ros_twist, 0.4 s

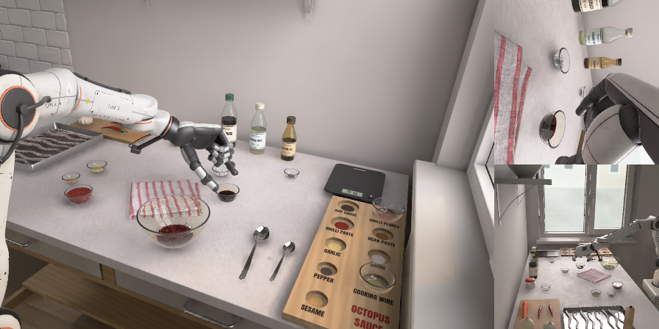R 717 -53 75, 1 -71 -70, 100 0 1, 56, tips 21 13 177, 21 119 178, 9 62 105, -14 57 94, -30 55 84. Base. Camera -87 -526 568, 81 40 -44, 46 -88 5

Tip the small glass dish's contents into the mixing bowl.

twist: {linear: {x: 0.004, y: 0.013, z: -0.002}, angular: {x: 0.00, y: 0.00, z: 0.00}}
gripper: {position: 0.056}
thumb: {thumb_x: 0.000, thumb_y: 0.000, thumb_z: 0.000}
index: {index_x: 0.000, index_y: 0.000, index_z: 0.000}
middle: {middle_x: 0.000, middle_y: 0.000, middle_z: 0.000}
ring: {ring_x: 0.000, ring_y: 0.000, ring_z: 0.000}
little: {little_x: 0.000, little_y: 0.000, little_z: 0.000}
cmd_vel: {linear: {x: 0.000, y: 0.000}, angular: {z: 0.000}}
